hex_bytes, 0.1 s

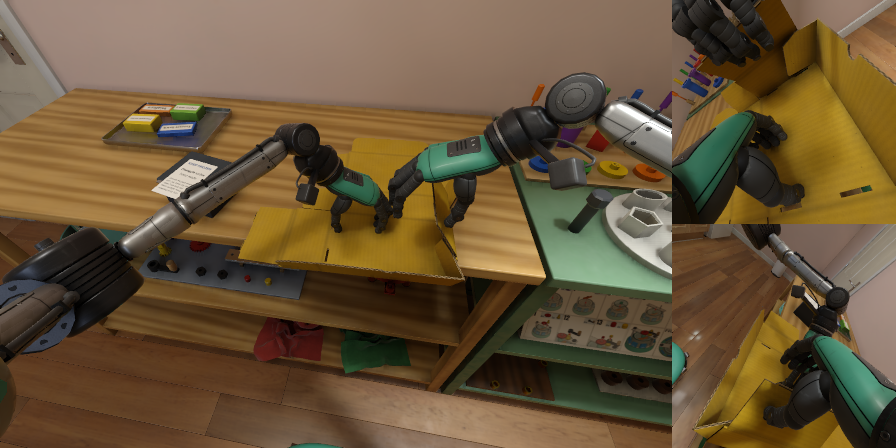R 132 342 331, -10 99 1, -97 -11 22, 64, tips 16 7 124, 21 86 126, 4 86 125, -12 87 121, -27 88 109. L 40 460 410, 1 100 0, -100 1 -2, 64, tips 15 -5 124, 20 -85 125, 4 -84 125, -12 -87 122, -28 -89 109. Base. Head 10 43. Camera 1336, -1 74 67, 100 1 0

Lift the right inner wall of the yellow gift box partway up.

7F77527A481A7F97FB5C48008008008008008008008008008008008008008008008008008008008008005A8800800800800800800800800800800800800800800800800800800800800
